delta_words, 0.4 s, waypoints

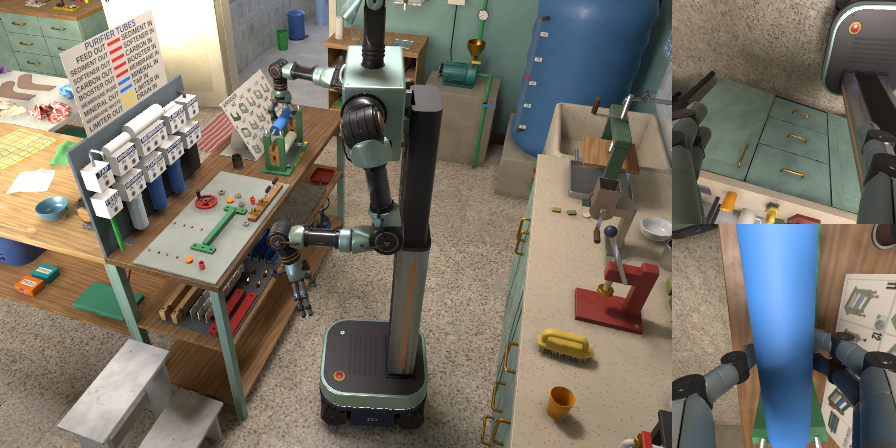R -245 1093 2129, 0 100 0, -97 0 24, 40, tips 0 -29 145, 12 29 146, -12 28 147. L -92 1215 1161, 35 92 -19, 12 16 98, 126, tips 0 75 145, 12 -74 147, -12 -74 147. Base. Camera 1293, -1 62 78, 100 1 0

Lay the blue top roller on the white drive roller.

R down 60 tipaway 0 close 14t500527490i500479494m500477493 L left 1 near 1 B500500500
